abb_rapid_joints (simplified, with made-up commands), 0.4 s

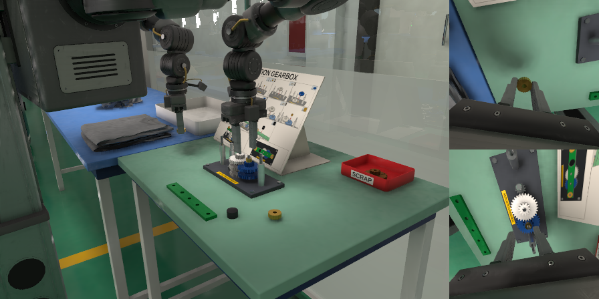R joints 92 10 -113 110 -68 -6 -76, 432 -85 910, 1 0 -100, 100 -9 1, 38. L joints 91 34 -116 120 -67 -12 144, 422 234 893, 0 0 -100, -49 -87 0, 28. Torso joints 797. Base. Camera -143 -775 1220, 56 76 -33, 80 -60 -5
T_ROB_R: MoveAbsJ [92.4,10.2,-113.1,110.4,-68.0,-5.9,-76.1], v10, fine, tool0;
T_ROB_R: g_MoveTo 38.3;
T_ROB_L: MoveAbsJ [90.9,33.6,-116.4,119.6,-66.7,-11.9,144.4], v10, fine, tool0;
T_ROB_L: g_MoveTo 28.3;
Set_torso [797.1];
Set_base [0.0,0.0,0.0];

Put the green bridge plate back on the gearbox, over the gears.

T_ROB_R: MoveAbsJ [90.5,4.9,-113.9,126.2,-70.1,-13.4,-55.9], v300, fine, tool0;
T_ROB_R: g_MoveTo 44.8;
T_ROB_L: MoveAbsJ [90.8,33.6,-116.4,119.5,-66.6,-12.0,144.2], v10, fine, tool0;
T_ROB_L: g_MoveTo 0.0;
Set_torso [798.1];
Set_base [0.2,0.0,0.0];
